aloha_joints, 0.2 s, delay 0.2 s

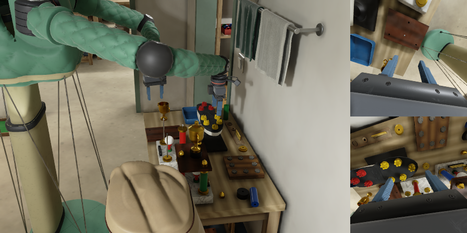R joints 82 37 -104 94 82 -72 55, 802 -153 248, -1 0 -100, 7 -100 0, 86. L joints 60 40 -92 126 59 -86 12, 518 67 213, 0 0 -100, -97 -26 0, 55. Torso joints 945. Base. Camera 548 -1619 980, 4 88 -46, 100 -4 0
[1.050, 0.700, -1.605, 2.193, 1.023, -1.503, 0.209, 0.50, 1.432, 0.646, -1.813, 1.640, 1.432, -1.259, 0.957, 0.78, 0.945, 0.000, 0.000, 0.000]

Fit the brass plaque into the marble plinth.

[1.050, 0.699, -1.606, 2.194, 1.024, -1.505, 0.210, 0.50, 1.370, 0.476, -1.806, 1.387, 1.439, -1.219, 0.893, 0.78, 0.945, 0.000, 0.000, 0.000]
